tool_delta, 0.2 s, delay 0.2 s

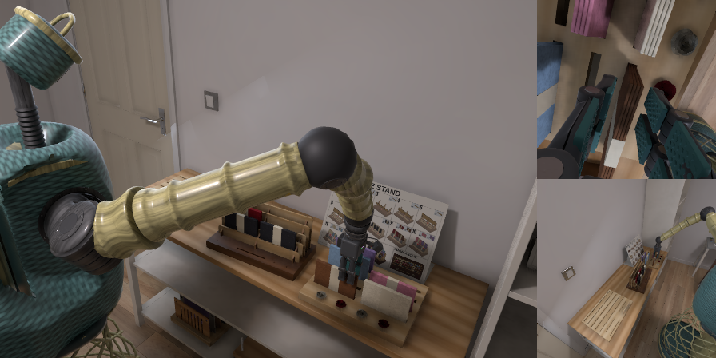R 283 849 1013, 0 100 0, -56 0 -83, 32. Base. Camera 1744, 1 45 89, 100 -3 0

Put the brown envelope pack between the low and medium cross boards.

R500500500500500499468 B500500500
